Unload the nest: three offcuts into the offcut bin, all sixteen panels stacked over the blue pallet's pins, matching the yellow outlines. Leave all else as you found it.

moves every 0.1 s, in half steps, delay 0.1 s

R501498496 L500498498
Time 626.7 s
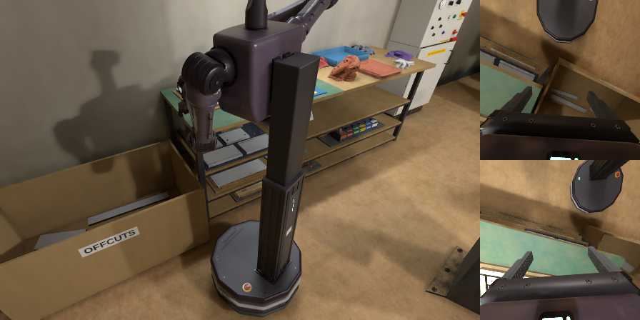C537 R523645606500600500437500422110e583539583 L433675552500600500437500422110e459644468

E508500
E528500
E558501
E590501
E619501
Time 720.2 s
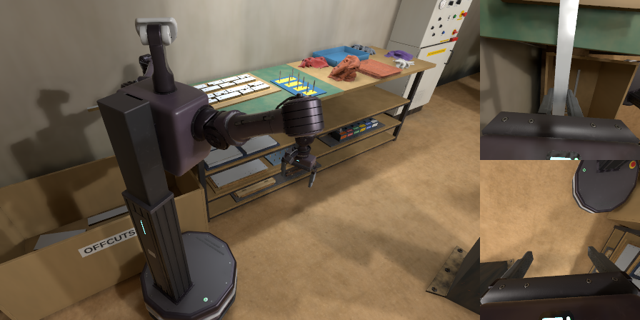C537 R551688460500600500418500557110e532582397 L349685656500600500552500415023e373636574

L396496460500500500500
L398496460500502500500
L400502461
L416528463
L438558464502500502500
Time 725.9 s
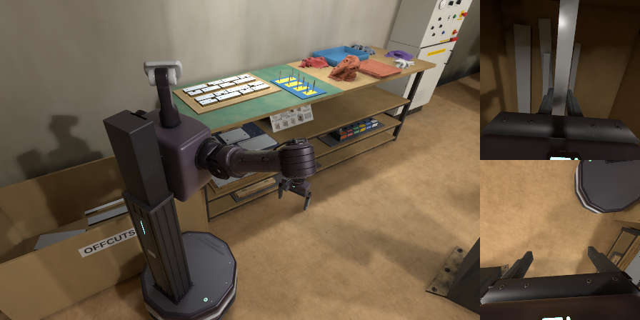C537 R551723460500600500418500557110e533617398 L332834589500600500551500414023e363709544

R500544498e502546500 L500542500e500544500
R500542498e502546500 L500540500e502542502
R500542498e502544500 L500540500e500542500
R500542498e502542502 L500540500e500542500
R498542498e502544502 L498542498e500542500
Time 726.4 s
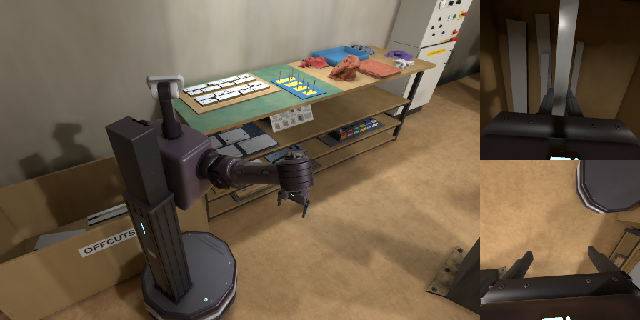C537 R551735460500600500418500557110e533629398 L332846589500600500551500414023e363720544

R500540498e500544500 L500540502e502542502
R500542498e502546500 L500540500e502542502
R500544498e504546501 L500540502e500542500
R498542498e502544500 L500540500e502542500
R500540498e502542500 L498540498e502542502
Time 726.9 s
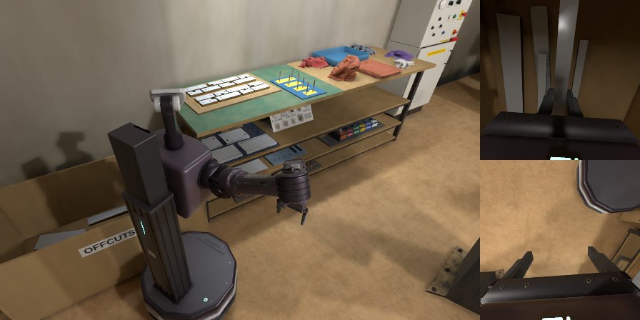C537 R551747460500600500418500557110e533641398 L332858589500600500551500414023e363732544

R500542498e502544502 L500540500e502542502
R500542498e502544500 L500540500e502542502
R498544500e502546500 L500542500e500542500
R498542500e502544500 L500540500e500542500
R500542498e502544500 L498540500e500542498
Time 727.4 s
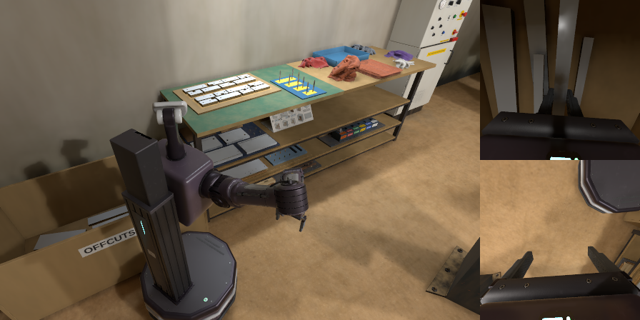C537 R551759460500600500418500557110e533653398 L332870589500600500551500414023e363744544

R500542498e502544500 L500540502e500542500
R500542498e502544500 L500540498e502542502
R500540498e502542500 L500538500e502540502
R500540498e502540500 L500538502e502540500
R500542498e502542502 L498540500e500542500
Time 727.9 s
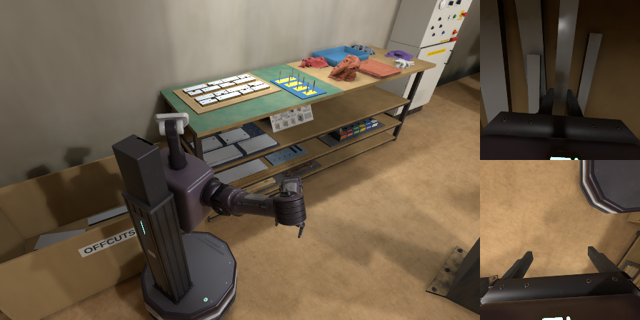C537 R551771460500600500418500557110e533664398 L332882590500600500551500414023e363756544

R500540498e500542500 L500538500e504544503
R500534498e498540500 L500532500e523552497
R498528500e496534499 L500526500e536558491
R498520500e498526500 L500520498e521540493
R500514498e502516500 L500512500e500516500
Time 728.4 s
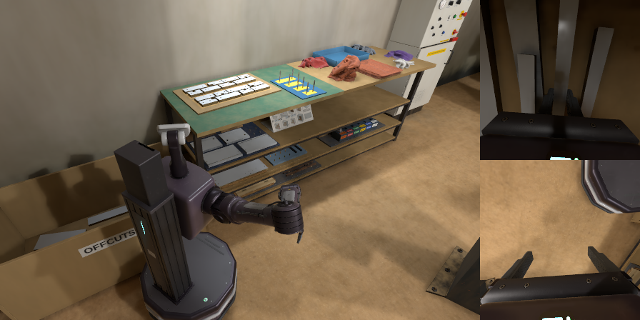C537 R551779460500600500418500557110e532674397 L332891589500600500551500414023e368769543

Re502508500 Le496502503
Le498500502
Le498500500
Le498500500
Le500502500
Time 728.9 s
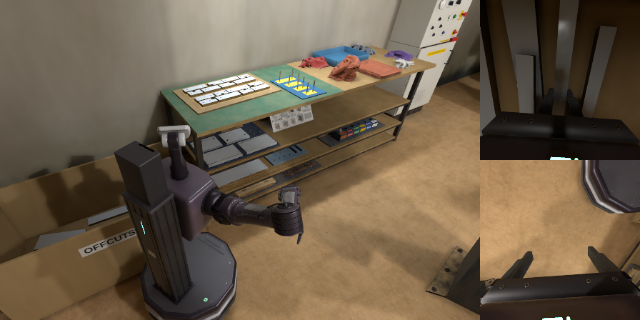C537 R551780460500600500418500557110e532674397 L332891589500600500551500414023e368769543

hold
hold
L500498500500500500523
L500500500
hold
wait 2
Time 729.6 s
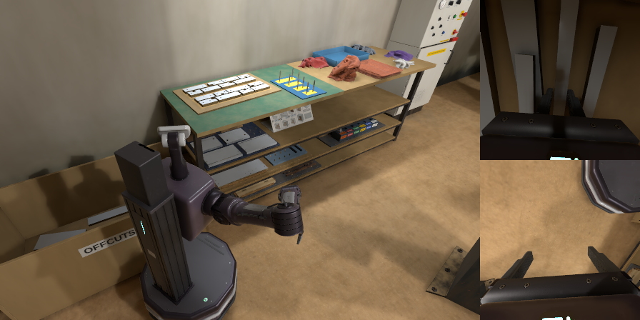C537 R551780460500600500418500557110e532675397 L331892590500600500551500414043e367769543

hold
hold
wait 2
R498494500 L500494500e506500497
R500486500e502488500 L500486500e506492497
R500478498e502478500 L500476498e502478498
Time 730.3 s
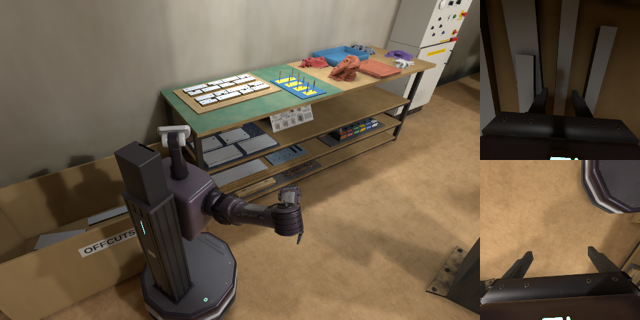C537 R551779460500600500418500557110e532673397 L332891590500600500551500414046e367768543

R500470498e502470500 L500468498e500468500
R500462498e502464500 L500460498e504464501
R500456498e500460500 L500454500e515466496
R500448498e496456499 L502446500e527472493
R498450500e498456500 L502448498e521468497
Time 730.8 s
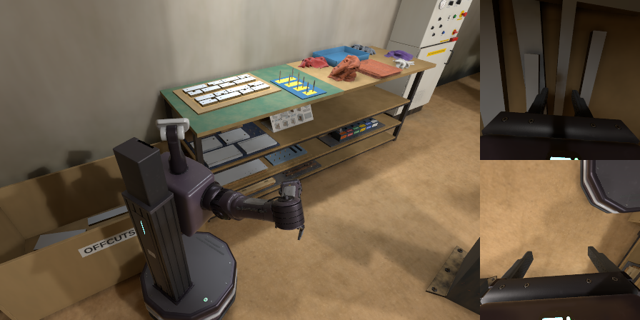C537 R551769460500600500418500557110e532663397 L332881590500600500551500414046e371760542

R498458500e502460502 L500456498e502460500
R498462498e504462503 L500460498e494456501
R500456498e502458500 L500456500e500458500
R500458498e502460500 L500458500e498456502
R500460498e502460500 L500458500e498458502
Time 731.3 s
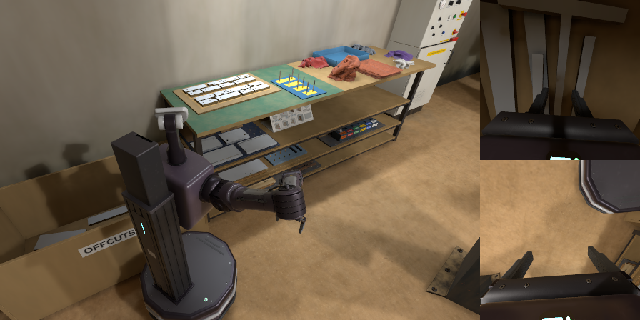C537 R551757460500600500418500557110e532651397 L332868590500600500551500414046e371748542

R498460498e502462502 L500460500e496458501
R498458498e502460500 L500458498e502460500
R500460500e502460500 L500458498e500460500
R500458498e502460502 L500456500e500460500
R500458498e502460500 L498458498e498458500
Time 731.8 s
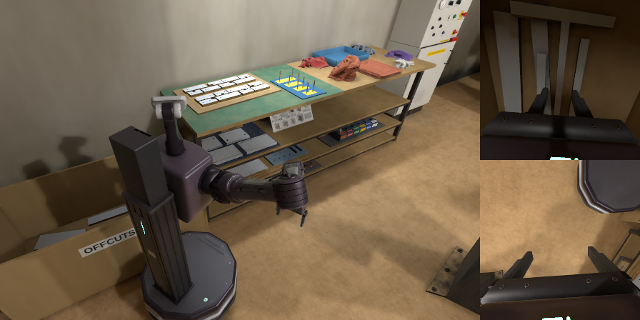C537 R551746460500600500418500557110e532640397 L332857590500600500551500414046e372737542

R498458498e502460500 L500458498e500458500
R498460500e502462502 L500460500e496456501
R500458500e502460502 L500458500e500458502
R500460498e502462500 L500460500e498458502
R500460498e502462500 L502460500e500460500
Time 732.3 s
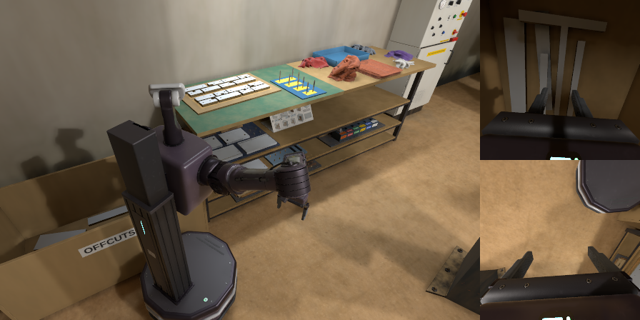C537 R551734460500600500418500557110e532629397 L332846590500600500551500414046e371726542

R498460498e502462500 L498458498e502460500
R498460498e502462500 L500458498e500460500
R498458498e502460500 L500458500e500458500
R500460500e504462503 L500460498e496458501
R500460500e502460502 L500460498e498458502
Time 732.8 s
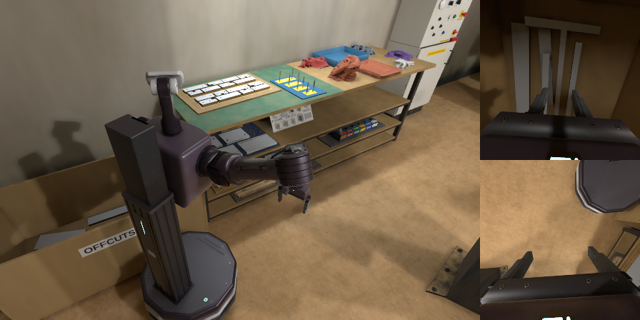C537 R551723460500600500418500557110e532618397 L332835590500600500551500414046e371715542

R500460498e502462502 L500460500e498458502
R498460498e502462500 L500460500e498460500
R498462498e504464501 L498462500e494456501
R500468498e506466503 L500466498e481452506
R500476498e508472503 L500474500e475452509
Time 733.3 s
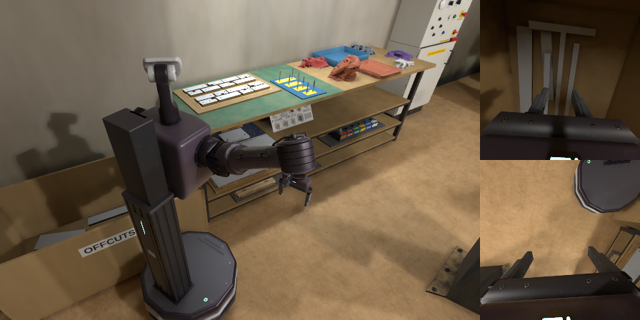C537 R551713460500600500418500557110e532607397 L332824590500600500551500414046e369703542

R500486498e504484503 L500484498e485472504
hold
hold
hold
hold
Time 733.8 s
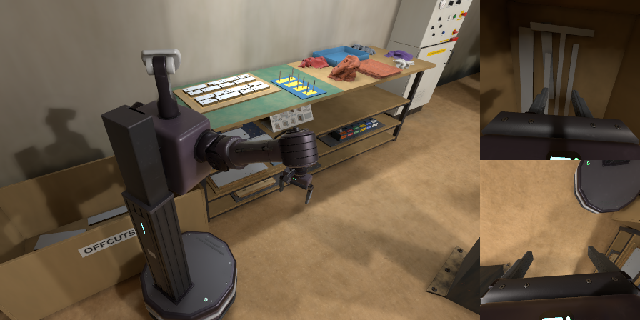C537 R551711460500600500418500557110e533605398 L332822589500600500551500414046e368700543

R498496498
R498492498 L500494500e500494502
R498486498e502488500 L500486500e500486502
R500478498e504480503 L500476500e500478500
R500470498e504472503 L500468498e500468500
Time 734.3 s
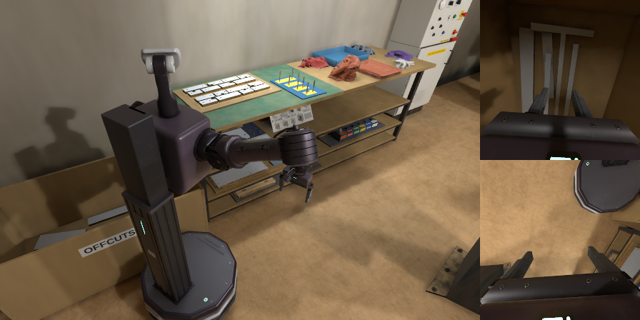C537 R551708460500600500418500557110e532602397 L332819590500600500551500414046e368697543

R500462498e504464503 L500460498e500462500
R498456498e502460500 L500454500e508462497
R498448498e498456500 L500448498e523470493
R498448498e496456499 L500446498e525470495
R500454498e500458500 L500452500e510464499
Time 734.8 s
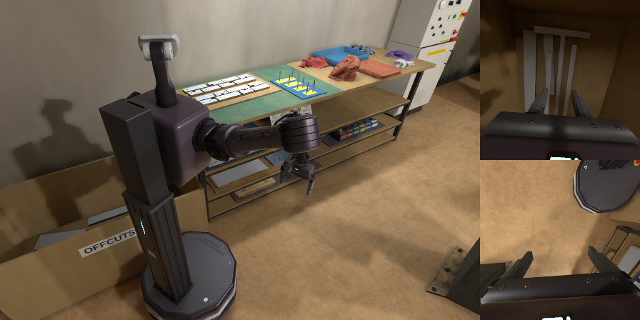C537 R551695460500600500418500557110e532591397 L332807590500600500551500414046e371688542

R500458498e502462502 L500458498e500458502
R500458498e502460502 L500458498e498458502
R498458498e502460502 L500456500e500458500
R498460498e504462503 L498460498e496456501
R498460498e502462500 L500458498e500458502
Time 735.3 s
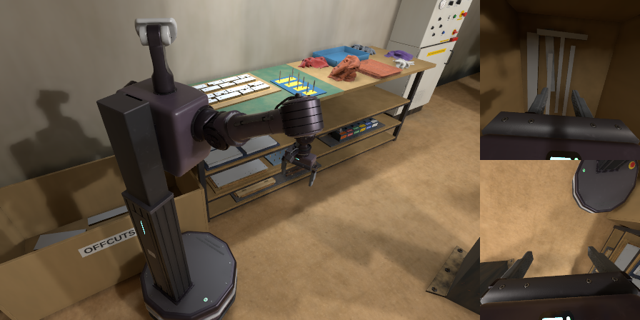C537 R551684460500600500418500557110e532579397 L332795590500600500551500414046e371677542

R500460498e502462502 L500458498e500458500
R500458498e502460502 L500458498e500458500
R498458498e502460502 L498458498e498458502
R498460498e502462500 L500460500e496458501
R498458498e502462500 L500458500e500460500
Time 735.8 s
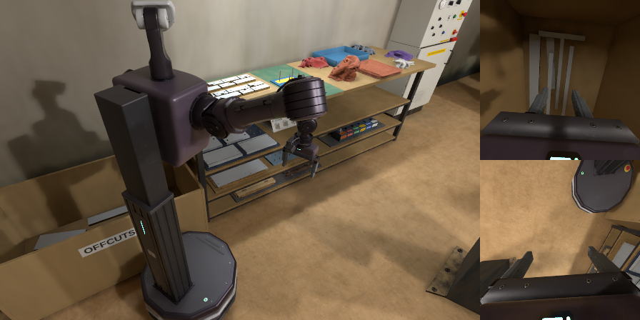C537 R551673460500600500418500557110e532568397 L332784590500600500551500414046e371665542

R500458498e502462502 L500458498e500460500
R500458498e502460502 L500456498e502458502
R498458498e502460502 L500456498e502458500
R498458498e502460500 L500456500e500458500
R500458498e502460500 L500458498e498458502
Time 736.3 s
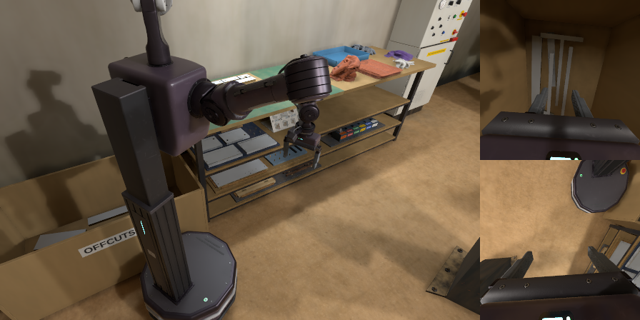C537 R551661460500600500418500557110e532557397 L332773590500600500551500414046e372654542

R500458498e502462502 L498458498e496458501
R498458498e502460502 L500458500e498458500
R498458498e502460502 L500458498e498458502
R498460498e504462503 L500460498e496456501
R500460498e504462501 L500458500e498458502
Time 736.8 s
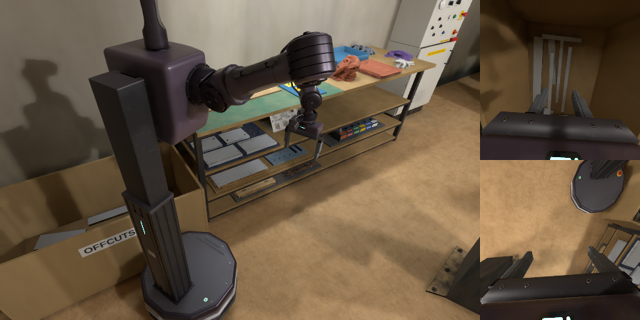C537 R551650460500600500418500557110e532545397 L332761590500600500551500414046e371643542

R500458498e502462500 L498456498e500460500
R498460498e504462503 L500460498e494456503
R498468498e508464503 L500468498e475446507
R498478498e508474503 L498476500e473454509
R498488498e504488503 L498486498e487476504
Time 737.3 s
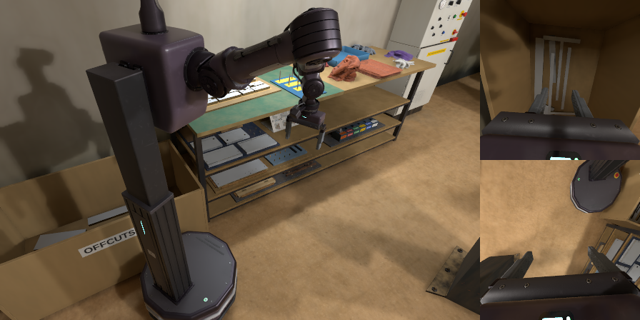C537 R551641460500600500418500557110e532535397 L332752590500600500551500414046e368630543

hold
R500496498
hold
hold
hold
L488488500500500500517
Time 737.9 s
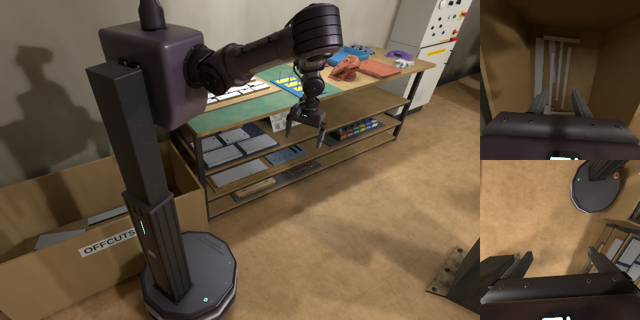C537 R551640460500600500418500557110e532535397 L332752590500600500551500414046e367630543

L473476505
L452458510
L434442514
L424432512
L422430510
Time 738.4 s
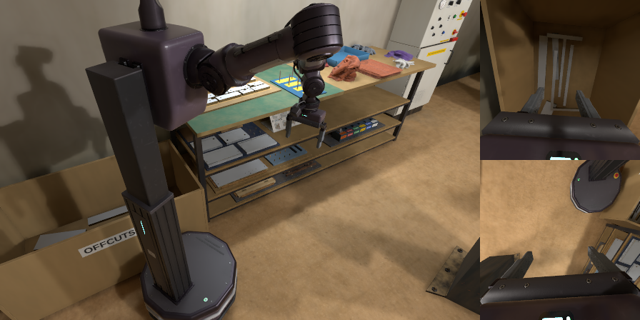C537 R551640460500600500418500557110e532535397 L320742592500600500551500414063e366629543

L421428506
L421428500
L424428496500498500500
L424426492
L425426486500498500500
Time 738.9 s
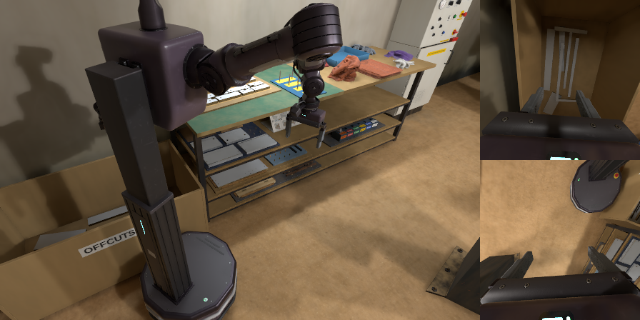C537 R551640460500600500418500557110e532535397 L299722593500600500551500414063e358625543

L428424482500498500500
L428422478500496500500
L431422475
L433424469500498500500
L438424468500498500500
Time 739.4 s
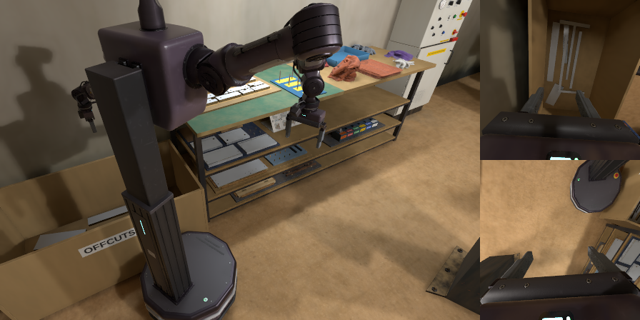C537 R551640460500600500418500557110e532535397 L279702588500600500553500415063e348621541

L444428468500496500500
L450434469
L465452475
L478470485
L489486492
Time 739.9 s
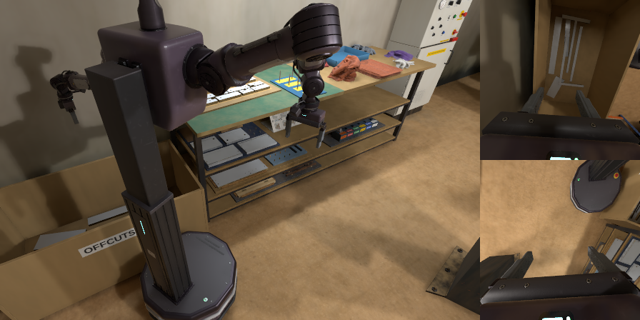C537 R551640460500600500418500557110e533535398 L266686581500600500555500416063e341616539

hold
hold
hold
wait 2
L503498496
hold
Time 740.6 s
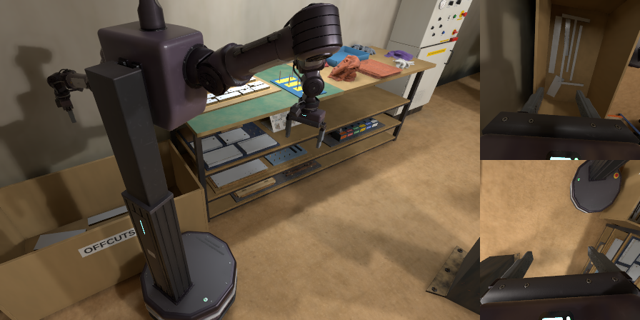C537 R551640460500600500418500557110e533535398 L265685581500600500555500416063e341616539

L501498496
hold
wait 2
B505498500
B514494500
B524490500
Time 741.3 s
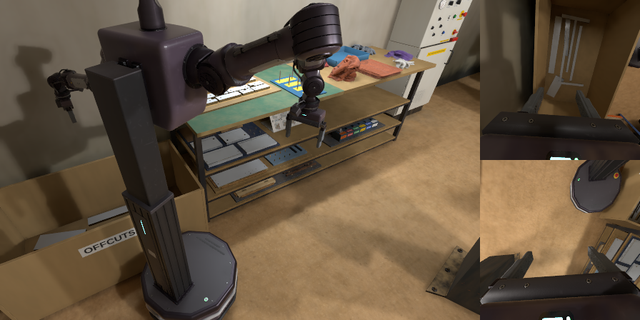C537 R552640461500600500418500557110e535535399 L266685581500600500555500416063e344616540

B533486500
B541483500
B547481500
B552479499
B554478499
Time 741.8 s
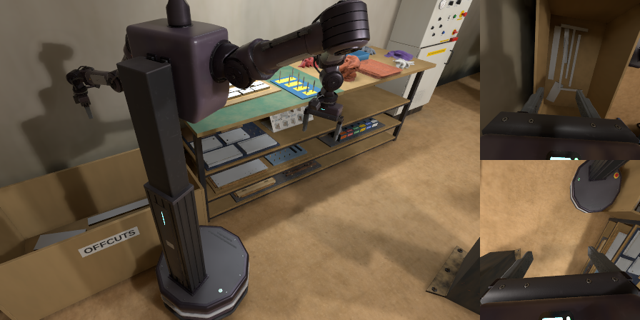C537 R574640475500600500418500557110e556535412 L288685596500600500555500416063e365617553

B554477500
B553478500
B551479500
B546481500
B539483500
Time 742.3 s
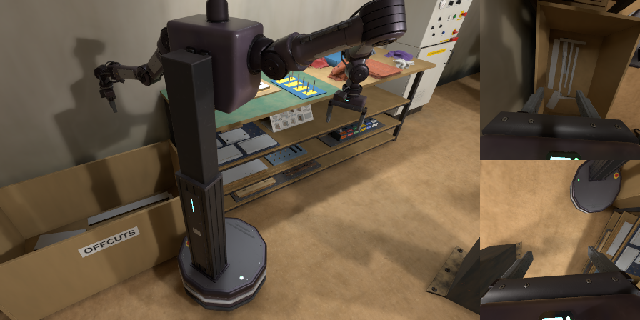C537 R601641491500600500418500557110e581535429 L315685612500600500555500416063e390616570

B532487500
B523491500
B514494500
hold
B504499500
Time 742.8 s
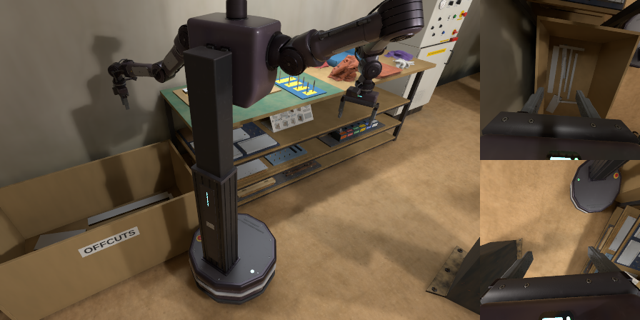C537 R611640498500600500418500557110e591534435 L325685619500600500555500416063e401616576

B508499500
B515498500
B522496500
B528495500
B533494500
